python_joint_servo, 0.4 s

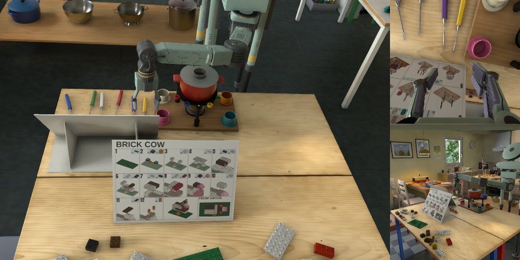R joints 12 104 87 68 82 96 89, 666 -458 144, 7 -2 -100, -17 99 -3, 74. Torso joints 591. Base. Camera 1774 -440 1139, -69 12 -71, 8 99 9
arm.servo_j([0.210, 1.808, 1.523, 1.191, 1.434, 1.675, 1.561])
arm.gripper.move(0.074)
torso.move(0.591)
base.move(0.000, 0.000, 0.000)

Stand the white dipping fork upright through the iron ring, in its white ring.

arm.servo_j([0.213, 1.809, 1.525, 1.189, 1.435, 1.676, 1.560])
base.move(-0.059, -0.061, 0.000)
